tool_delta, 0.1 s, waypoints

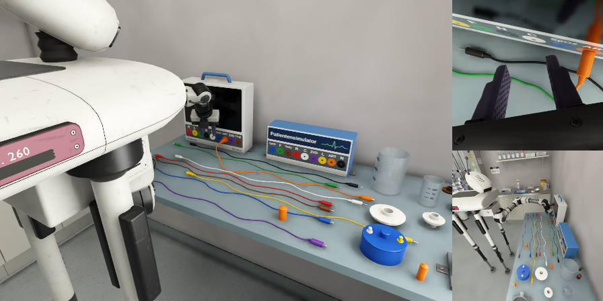R -87 451 1166, 5 88 48, 99 0 -11, 40. Base. Camera 535, -1 42 91, 100 2 0

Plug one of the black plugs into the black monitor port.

R511461515516506473500 B500500500
